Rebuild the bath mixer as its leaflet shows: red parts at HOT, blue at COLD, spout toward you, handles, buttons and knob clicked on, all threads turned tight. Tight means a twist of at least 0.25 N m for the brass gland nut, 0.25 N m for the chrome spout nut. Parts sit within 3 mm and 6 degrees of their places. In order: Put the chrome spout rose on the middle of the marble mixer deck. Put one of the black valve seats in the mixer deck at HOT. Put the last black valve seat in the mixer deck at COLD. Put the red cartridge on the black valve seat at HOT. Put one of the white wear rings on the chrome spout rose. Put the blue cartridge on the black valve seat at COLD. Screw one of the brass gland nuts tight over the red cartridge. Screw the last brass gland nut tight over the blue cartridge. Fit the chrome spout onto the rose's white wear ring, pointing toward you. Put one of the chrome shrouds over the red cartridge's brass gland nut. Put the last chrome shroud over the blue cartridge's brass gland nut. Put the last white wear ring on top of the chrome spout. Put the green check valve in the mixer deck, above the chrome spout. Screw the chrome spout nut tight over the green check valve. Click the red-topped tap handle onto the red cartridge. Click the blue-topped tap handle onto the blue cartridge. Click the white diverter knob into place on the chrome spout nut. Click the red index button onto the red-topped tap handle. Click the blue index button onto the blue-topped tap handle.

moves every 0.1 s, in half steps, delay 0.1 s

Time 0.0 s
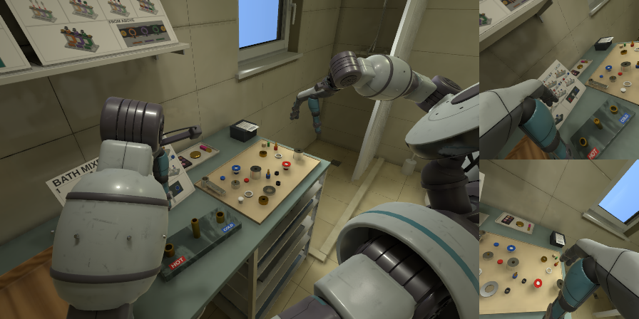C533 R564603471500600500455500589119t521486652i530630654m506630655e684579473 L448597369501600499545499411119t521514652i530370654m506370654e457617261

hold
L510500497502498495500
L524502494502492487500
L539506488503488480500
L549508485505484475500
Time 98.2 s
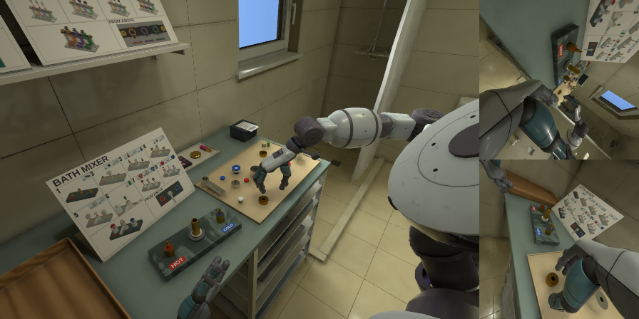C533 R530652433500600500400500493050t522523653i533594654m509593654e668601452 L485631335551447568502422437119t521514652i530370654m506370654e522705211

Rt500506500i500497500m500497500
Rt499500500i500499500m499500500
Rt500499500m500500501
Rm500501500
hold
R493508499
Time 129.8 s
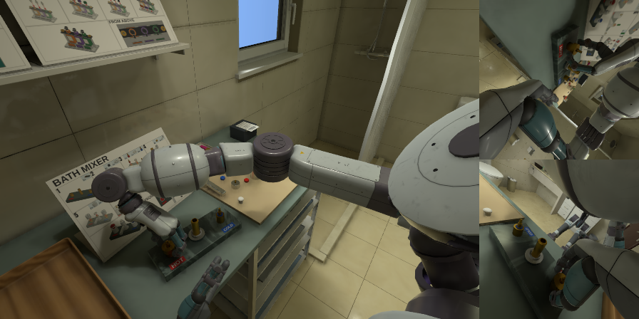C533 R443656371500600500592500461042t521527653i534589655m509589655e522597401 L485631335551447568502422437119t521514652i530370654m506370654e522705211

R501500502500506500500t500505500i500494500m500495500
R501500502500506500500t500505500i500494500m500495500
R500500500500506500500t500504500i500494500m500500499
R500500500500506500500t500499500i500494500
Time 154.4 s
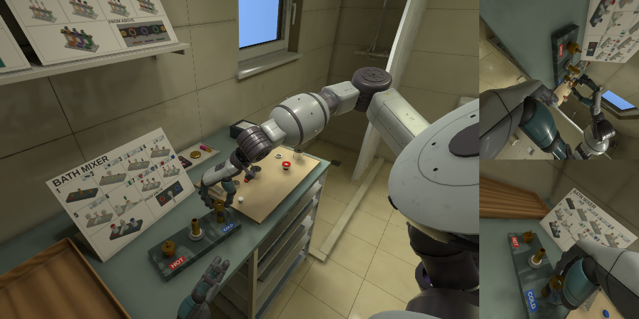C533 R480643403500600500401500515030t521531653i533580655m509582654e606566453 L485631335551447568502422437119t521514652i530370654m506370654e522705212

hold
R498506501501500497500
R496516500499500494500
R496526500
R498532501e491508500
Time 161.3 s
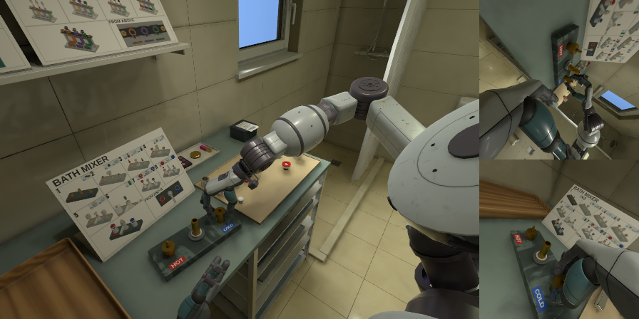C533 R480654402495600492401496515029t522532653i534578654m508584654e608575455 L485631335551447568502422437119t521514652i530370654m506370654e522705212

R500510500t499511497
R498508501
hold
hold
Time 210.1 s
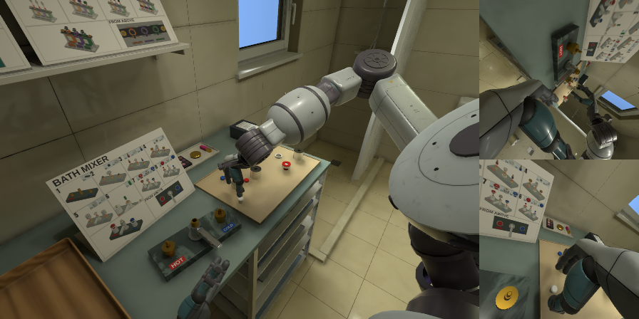C533 R497643429501600500453500589060t521517653i533598655m509598654e610554449 L485631335551447568503422437119t521514652i530370654m506370654e522705211

R555512598498430501500
R553512594499432503500e655586526
R551512591497436504500e636588516
R548514585496442502500e609568505
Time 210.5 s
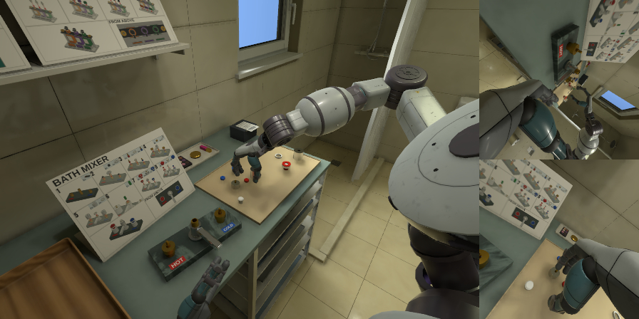C533 R508646447501600501418500557060t521518653i533598655m509598654e641569454 L485631335551447568503422437119t521514652i530370654m506370654e522705211

R542512578496446502500e582542497
R538510570498448501500e564544497
R538508570499450503500e550562500
R539510572498450501500e542570502
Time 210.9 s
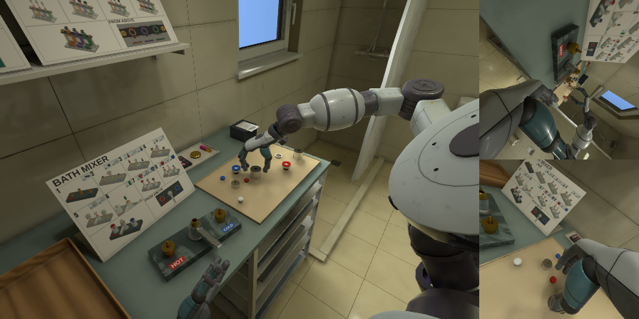C533 R517647462500600501402500522060t521518653i533598655m509598654e655579454 L485631335551447568502422437119t521514652i530370654m506370654e522705211

R538512570498452501500
R533512562498456501500
R524512544498468501500
R512516523500482500500
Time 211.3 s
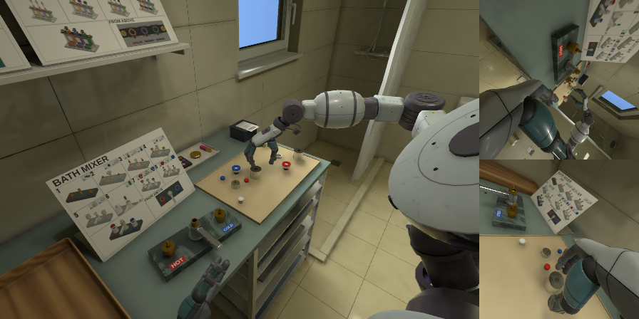C533 R524650474499600500400499492060t521518653i533598655m509598654e659588454 L485631335551447568502422437119t521514652i530370654m506370654e522705211

R505516509
R501510502499498498500
hold
hold
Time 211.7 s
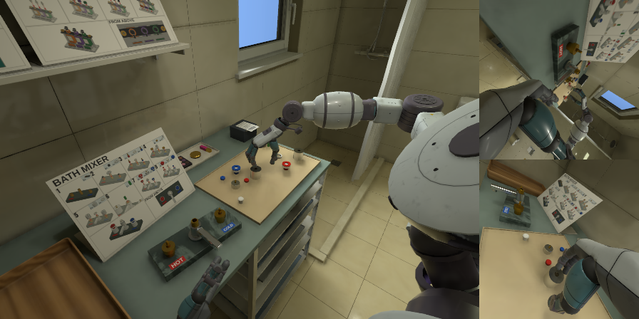C533 R524652475500600500401500489060t521518653i533598655m509598654e658589454 L485631335551447568502422437119t521514652i530370654m506370654e522705211

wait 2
R500490500
R497482499
R490486498
R482500496
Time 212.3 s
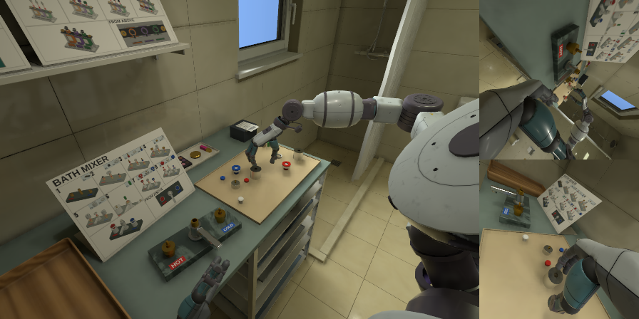C533 R524650475500600500401500489060t521518653i533598655m509598654e658588454 L485631335551447568502422437119t521514652i530370654m506370654e522705211

R469522494
R464540492e465500507
R469548494
R485544497
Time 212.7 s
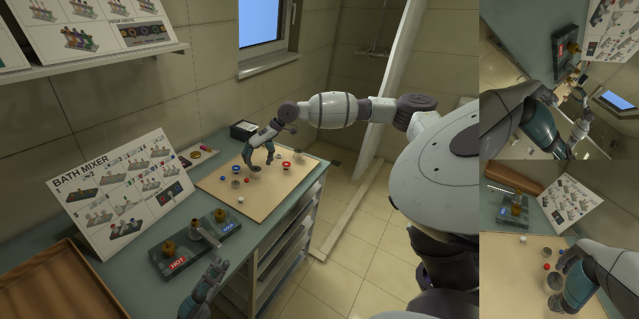C533 R518655474500600499401500489060t521518653i533598655m509598654e652588456 L485631335551447568502422437119t521514652i530370654m506370654e522705211

R495532498
R500522500
R500510500
hold
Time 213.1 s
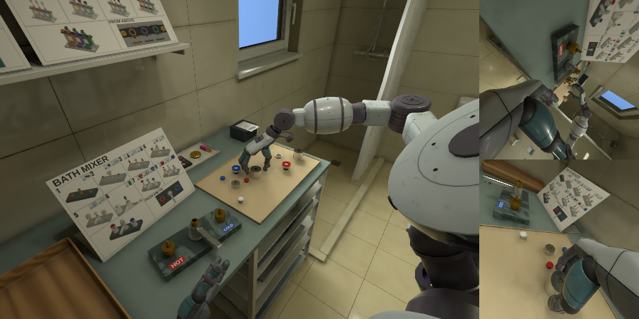C533 R517661474500600500401500489060t521518653i533598655m509598654e651590456 L485631335551447568502422437119t521514652i530370654m506370654e522705211

hold
R500500500t500502500i500498500m500498500
Rt500505500i500494500m500495500
hold
Rt500505500i500494500m500495500
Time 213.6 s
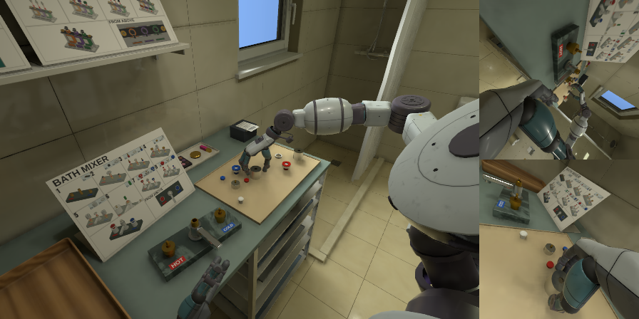C533 R517661474500600500401500489052t521521653i533594655m509594654e651590456 L485631335551447568502422437119t521514652i530370654m506370654e522705211

Rt500504500i500494500m500495500
Rt500504500i500494500m500495500
Rt500504500i500493500m500495500
Rt500499500i500499499m500499500
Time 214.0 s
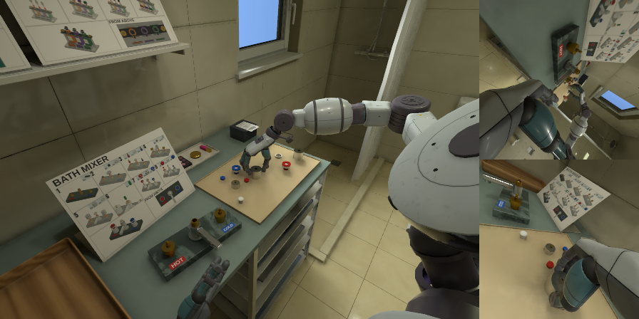C533 R517661474500600500401500489044t521524653i534588655m509589655e651590456 L485631335551447568502422437119t521514652i530370654m506370654e522705211

Rt500505499i500497499m500498499
Rt501511498i499495498m500496498
Rt501515497i499492498m500494498
hold
Rt501514498i499492499m500494499
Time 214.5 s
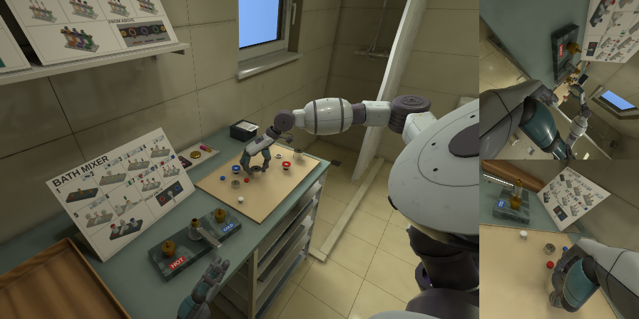C533 R517661474500600500401500489042t521526653i534587654m509588654e651590456 L485631335551447568502422437119t521514652i530370654m506370654e522705211

hold
hold
R500490500
R500480500
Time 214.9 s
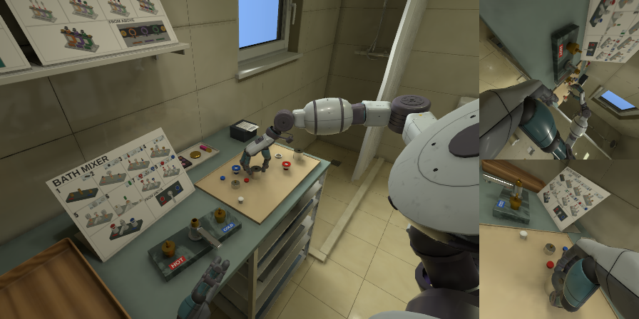C533 R517660474500600500401500489042t521525653i534587655m509588654e651590456 L485631335551447568502422437119t521514652i530370654m506370654e522705211

R498460496
R494446489e498476496
R479440470
R463446447
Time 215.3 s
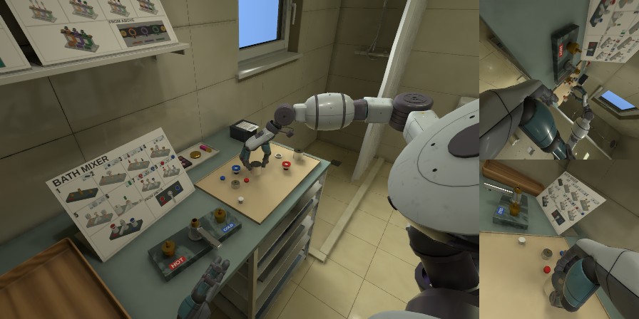C533 R514650470500600500401500489042t521525653i534587655m509588654e651586456 L485631335551447568502422437119t521514652i530370654m506370654e521705211

R449460425
R440472414e452468503
R437478409e445464502
R436478407e439464501
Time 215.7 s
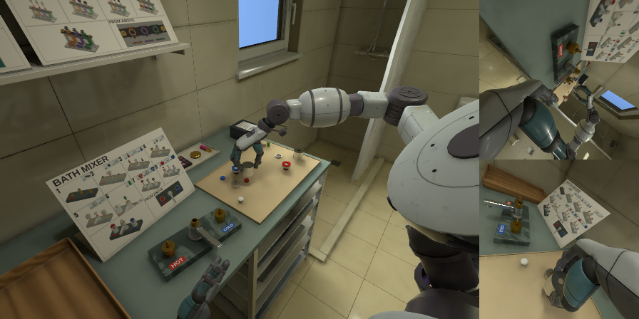C533 R503644455500600500401500489042t521525653i534587655m509588654e641580457 L485631335551447568502422437119t521514652i530370654m506370654e522705211

R436480407
R436482407
R436480407e429468495
R436480407501502502500e427462491
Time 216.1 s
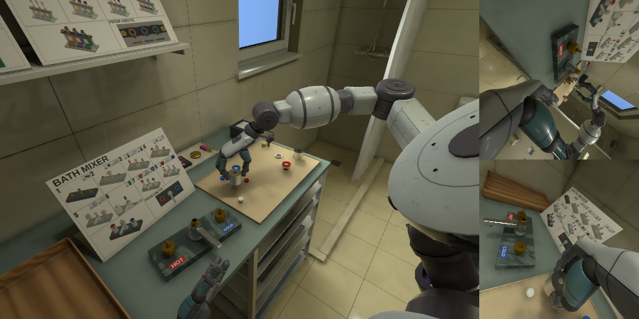C533 R490640436501600500401500489042t521525653i534587655m509588654e627574457 L485631335551447568502422437119t521514652i530370654m506370654e522705211

R436478407e423460487
R436478407e419464484
R438480406e418472483
R436478407e418468478
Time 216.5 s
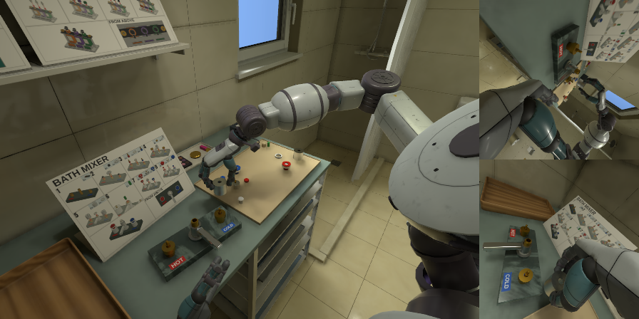C533 R477636417500600500400500490042t521525653i534587655m509588654e611567454 L485631335551447568502422437119t521514652i530370654m506370654e522705211

R436480407e415466473
R436478407e412466468
R438480406e414474467
R437478409e413472460
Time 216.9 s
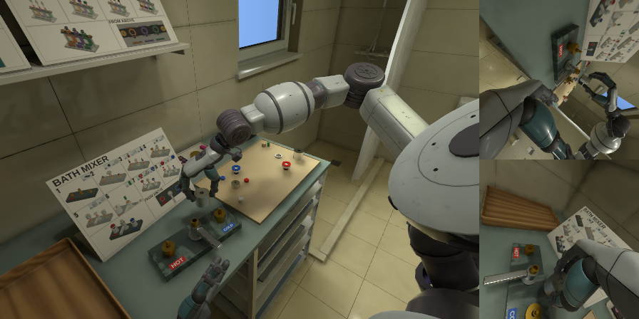C533 R463632398500600500401500490042t521525653i534587655m509588654e593560448 L485631335551447568502422437119t521514652i530370654m506370654e522705211

R437478409e414476458
R437480409e416476454
R439482412e420478452
R445486418e427482453
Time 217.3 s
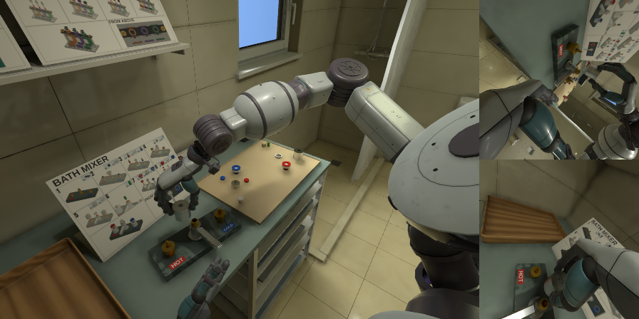C533 R450628380500600500401500490042t521525653i534587655m509588654e575555439 L485631335551447567502422437119t521514652i530370654m506370654e522705211

R457506437e442494463
R469530455
R483544477
R495546491
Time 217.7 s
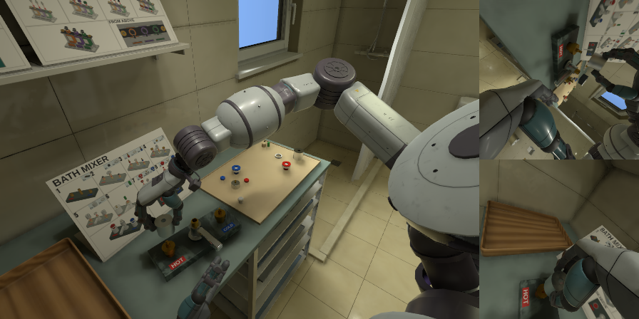C533 R443632370500600500401500490042t521526653i534587655m509588654e565556433 L485631335551447568502422437119t521514652i530370654m506370654e522705211

R502536499
R502524499
R500510500
hold
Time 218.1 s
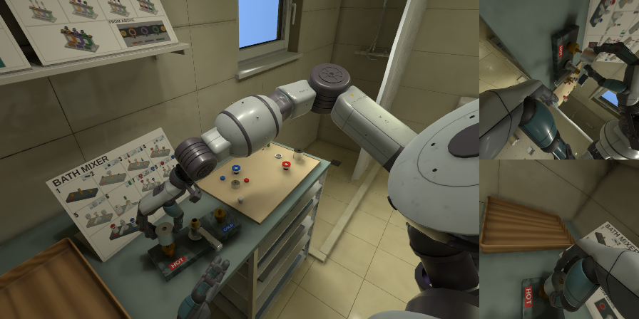C533 R443638370500600500401500490042t521525653i534587655m509588654e564559434 L485631335551447568502422437119t521514652i530370654m506370654e522705211

Rt502514498m500494498
hold
R500500500
hold
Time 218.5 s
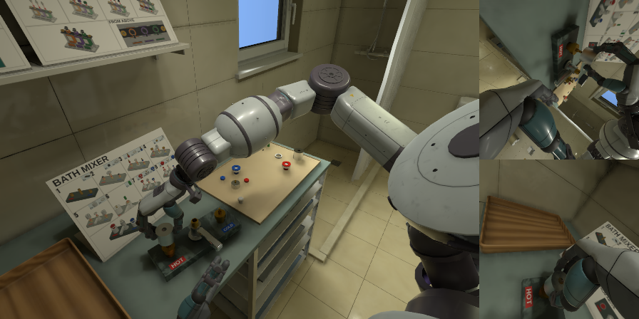C533 R443638370500600500401500490042t522525653i534587655m509588654e564559434 L485631335551447568502422437119t521514652i530370654m506370654e522705211

hold
R498510501e496498497
R498522501
R498538501
R500550500
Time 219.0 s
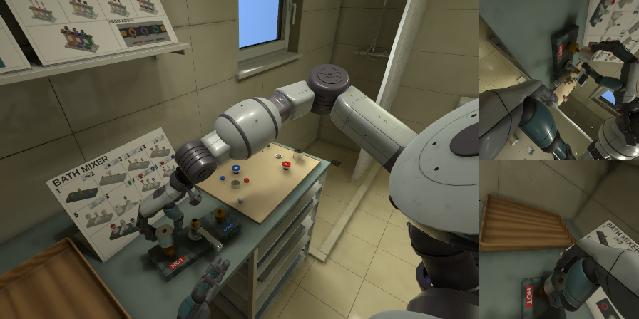C533 R443643370500600500401500490042t522525653i534587655m509588654e563560434 L485631335551447568502422437119t521514652i530370654m506370654e522705211

R500552500e489522501
R500546500e490514498
R500534500e494514501
R500520500
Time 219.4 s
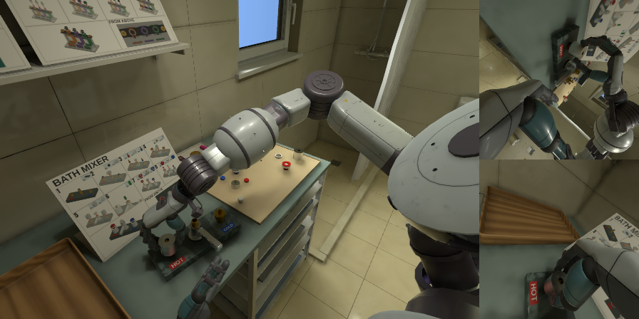C533 R443651370500600500401500490042t522525653i534587655m509588654e561564434 L485631335551447568502422437119t521514652i530370654m506370654e522705211

R500510500
hold
R500500500
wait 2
R500500500499500498500
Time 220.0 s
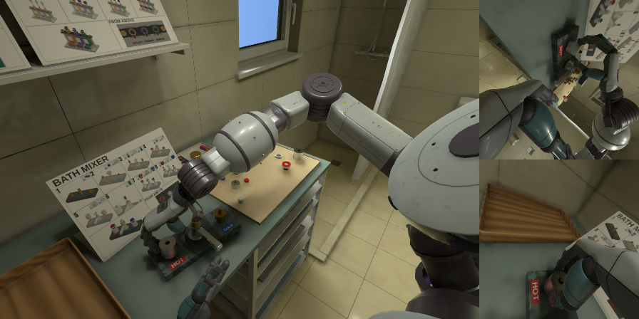C533 R443653370500600500401500490042t522525653i534587655m509588654e561565434 L485631335551447568502422437119t521514652i530370654m506370654e522705211

R500502500497500499500
R500504500
R500508500
R502508499
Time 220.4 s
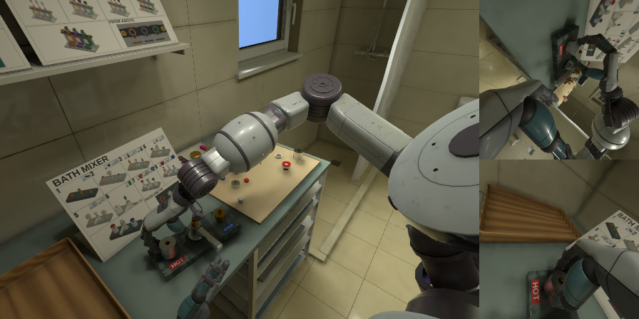C533 R443653370500600499401500490042t522525653i534587655m509588654e561566434 L485631335551447568502422437119t521514652i530370654m506370654e522705211

R502508499
R500506500
hold
hold
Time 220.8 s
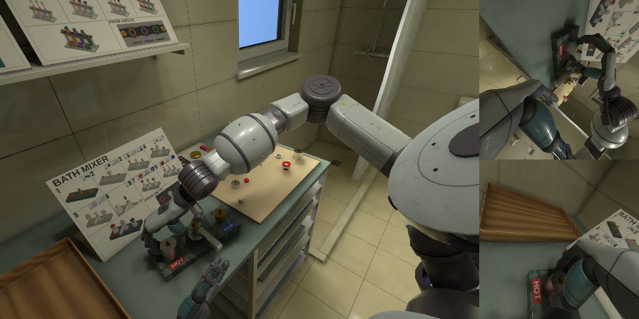C533 R443655370500600499401500490042t522525653i534587655m509588654e560567435 L485631335551447568502422437119t521514652i530370654m506370654e522705211

R500500500
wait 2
Rt501507499i500496499m500497499
R500498500t500501500i500499500m500499500
Rt500499500i500501500m500501500
R500494500
R500484500t500499500i500501500m500501500
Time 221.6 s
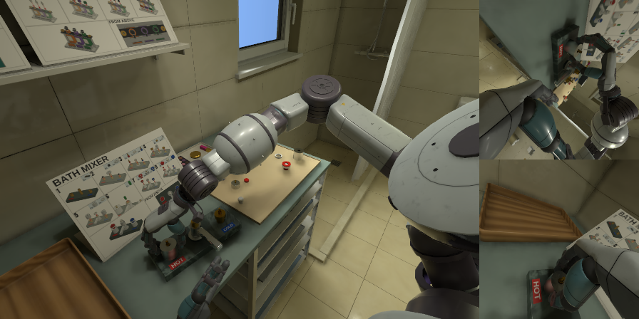C533 R443654370500600499401500490045t521523653i534588655m509589654e561567435 L485631335551447568502422437119t521514652i530370654m506370654e522705211

R501468502i500501500m500501500
R506442506499502498500t500495500i500506500m500505500e517464498
R514422513t500492500i500510500m500509500e528456501
R530420531500502500500t500494500e552460517
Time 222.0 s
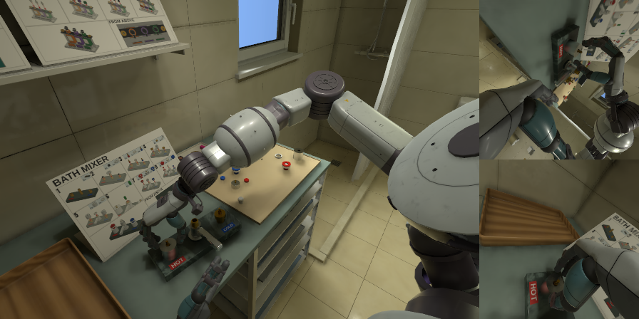C533 R444644371501600498400500491054t521520653i534594655m509594655e564561435 L485631335551447568502422437119t521514652i530370654m506370654e522705211

R552440551500502500500t500498500m500504500e572474532
R569468574500504500500m500501500e589486543
R578492583500504500500e594496545
R582506585499506498500
